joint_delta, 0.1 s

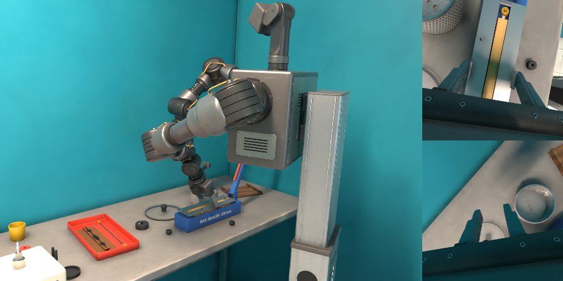R joints 104 17 -135 99 -69 -15 45, 580 -302 229, 30 -41 -86, -81 -59 0, 38. L joints 63 -12 -101 70 -50 -8 -124, 376 -207 86, -16 -47 -87, -95 32 0, 79. Torso joints 839. Base. Camera -288 1141 656, 43 -88 -20, -89 -45 4

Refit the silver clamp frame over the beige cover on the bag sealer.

L495499496492506502493490 B500500500
